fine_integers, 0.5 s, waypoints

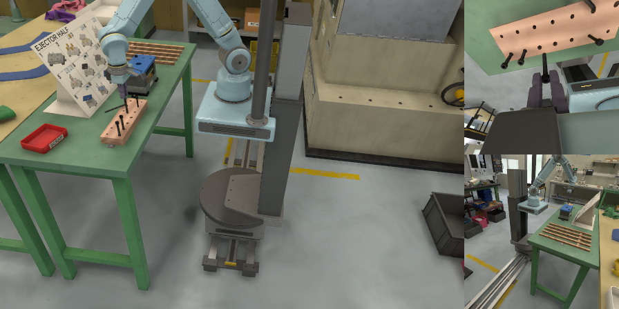R 421 296 972, 0 -1 -100, 0 -100 1, 12. Base. Camera -92 1323 1597, 8 -77 -63, -99 -14 4
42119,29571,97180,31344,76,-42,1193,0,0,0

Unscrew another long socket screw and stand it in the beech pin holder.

42134,29487,95641,31363,71,3,712,7,-1,-2
